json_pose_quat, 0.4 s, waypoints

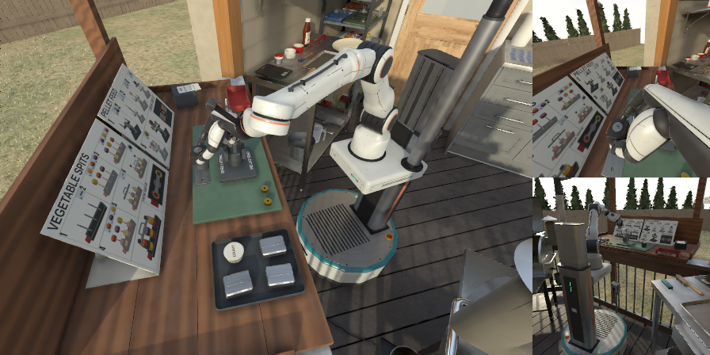R 799 93 1174, 63 -11 -77, -17 -98 0, 26, tips 20 33 176, 22 97 178, 9 64 89, -14 60 80, -31 59 72. Base. Camera 819 696 1649, -25 -66 -71, -94 35 0
{"arm": {"position": [0.799, 0.093, 1.174], "rotation": [0.031, 0.936, -0.081, 0.340], "gripper": 0.026, "thumb": [0.020, 0.033, 0.176], "index": [0.022, 0.097, 0.178], "middle": [0.009, 0.064, 0.089], "ring": [-0.014, 0.060, 0.080], "little": [-0.031, 0.059, 0.072]}, "base": [0.000, 0.000, 0.000]}

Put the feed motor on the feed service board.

{"arm": {"position": [0.804, 0.098, 1.077], "rotation": [0.027, 0.935, -0.077, 0.346], "gripper": 0.011, "thumb": [0.026, 0.070, 0.165], "index": [0.027, 0.063, 0.167], "ring": [-0.015, 0.060, 0.080], "little": [-0.030, 0.059, 0.072]}}
